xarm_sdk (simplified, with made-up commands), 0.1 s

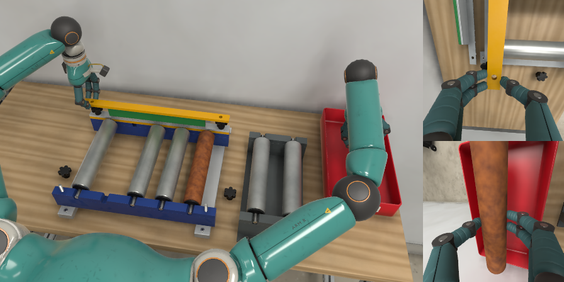R 556 -574 129, 0 -32 -95, 1 95 -32, 39, tips 0 -28 145, 12 28 146, -12 28 146. L 570 215 153, 4 0 -100, -100 0 -4, 18, tips 0 19 145, 12 -17 146, -12 -17 146. Base. Camera -211 -262 920, 66 10 -74, 15 -99 1
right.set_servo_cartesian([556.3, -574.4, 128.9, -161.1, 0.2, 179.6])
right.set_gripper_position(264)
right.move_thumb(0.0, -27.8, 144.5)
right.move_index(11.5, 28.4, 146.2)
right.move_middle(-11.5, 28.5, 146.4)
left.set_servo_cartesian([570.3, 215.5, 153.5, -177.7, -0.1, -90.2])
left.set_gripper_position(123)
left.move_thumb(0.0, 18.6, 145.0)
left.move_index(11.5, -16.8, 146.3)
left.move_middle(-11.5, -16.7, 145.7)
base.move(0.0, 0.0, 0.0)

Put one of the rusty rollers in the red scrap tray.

right.set_servo_cartesian([573.9, -606.3, 116.0, -160.4, 0.7, 179.7])
right.set_gripper_position(164)
right.move_thumb(0.0, 3.0, 131.4)
right.move_index(11.5, 3.1, 137.8)
right.move_middle(-11.5, 1.6, 137.4)
left.set_servo_cartesian([569.9, 215.8, 153.9, -177.7, -0.1, -90.2])
left.set_gripper_position(22)
left.move_thumb(0.0, -1.9, 135.8)
left.move_index(11.5, -0.9, 140.3)
left.move_middle(-11.5, -2.7, 139.8)
base.move(-0.2, -0.1, 0.0)
